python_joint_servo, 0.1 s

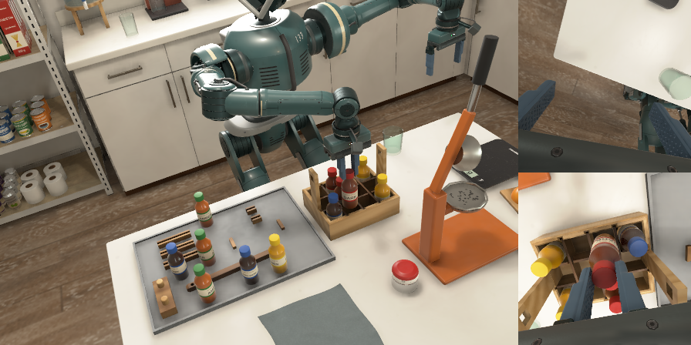R joints 105 20 -106 82 -74 81 68, 510 -73 936, 0 0 -100, -15 -99 0, 26. L joints 5 95 9 111 100 -101 23, 345 443 999, 0 0 -100, 0 -100 0, 110. Torso joints 335. Base. Camera 1293 -668 1720, -73 32 -61, 50 85 -15
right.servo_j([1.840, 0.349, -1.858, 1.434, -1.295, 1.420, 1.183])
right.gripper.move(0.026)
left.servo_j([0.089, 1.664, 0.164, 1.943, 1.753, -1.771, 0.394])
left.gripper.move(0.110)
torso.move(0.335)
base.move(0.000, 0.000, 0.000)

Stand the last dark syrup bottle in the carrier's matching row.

right.servo_j([1.834, 0.348, -1.860, 1.432, -1.300, 1.415, 1.182])
right.gripper.move(0.000)
